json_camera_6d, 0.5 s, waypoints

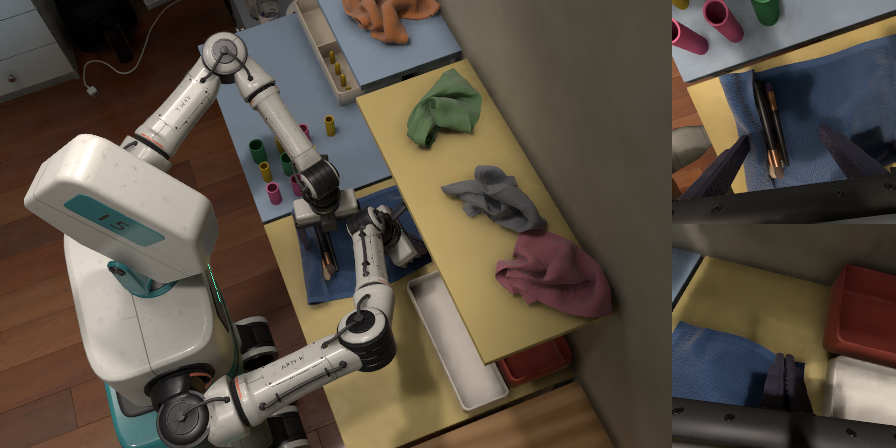R 194 52 1647, 52 19 83, 44 77 -45, 3. L -8 33 1649, 9 46 88, 98 -21 1, 108. Base. Camera 1515, -9 -47 -88
{"right": {"position": [0.194, 0.052, 1.647], "rotation": [0.728, -0.606, -0.320, 0.443, 0.773, -0.454], "gripper": 0.003}, "left": {"position": [-0.008, 0.033, 1.649], "rotation": [-0.189, -0.862, 0.471, 0.978, -0.208, 0.012], "gripper": 0.108}, "base": [0.000, 0.000, 0.000]}

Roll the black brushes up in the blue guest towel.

{"right": {"position": [0.193, 0.052, 1.647], "rotation": [0.730, -0.604, -0.321, 0.444, 0.775, -0.450], "gripper": 0.000}, "left": {"position": [-0.022, 0.037, 1.649], "rotation": [-0.182, -0.863, 0.471, 0.979, -0.202, 0.007], "gripper": 0.069}, "base": [0.000, 0.000, 0.000]}
